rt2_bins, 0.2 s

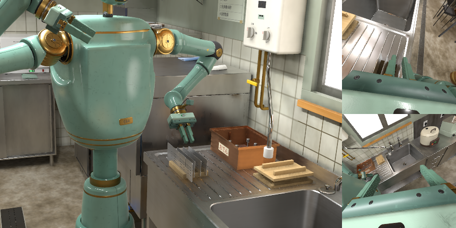R 313 -255 1518, 51 70 -51, 79 -61 -4, 110. L 165 302 1055, 73 -20 -65, -24 -97 3, 17. Base. Camera 1472 -931 1656, -73 63 -26, 64 76 4

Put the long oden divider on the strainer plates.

0 128 128 128 128 128 128 0 128 121 129 128 126 120 216 128 128 128
